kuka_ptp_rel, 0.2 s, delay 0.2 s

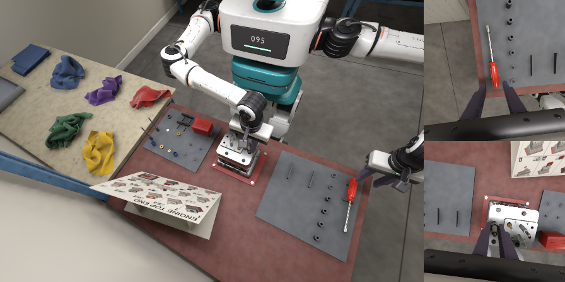R joints 97 -4 -93 76 -82 89 -99, 423 95 189, 0 0 -100, -1 -100 0, 20. L joints 76 94 -84 107 89 -83 -165, 342 507 122, 0 0 -100, 5 -100 0, 44. Torso joints 380. Base. Camera 724 209 866, -35 -34 -88, -47 87 -15

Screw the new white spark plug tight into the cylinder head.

R: PTP_REL {A1 -0.51, A2 0.08, A3 -0.38, A4 0.20, A5 -0.42, A6 -0.48, A7 0.09}
R: GRIP(0.3)
